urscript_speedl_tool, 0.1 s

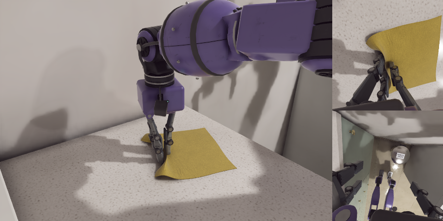R 385 203 904, 0 100 0, 81 0 59, 128. L -9 375 587, 3 100 1, 97 -3 25, 11. Camera 1275, 0 43 90, 100 0 0

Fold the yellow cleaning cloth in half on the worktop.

speedl(in_tool([0.000, 0.000, 0.000, 0.00, 0.00, 0.00]), a=5) # right
rq_move(0) # right
speedl(in_tool([0.000, 0.000, -0.010, 0.12, 0.03, 0.00]), a=5) # left
rq_move(244) # left
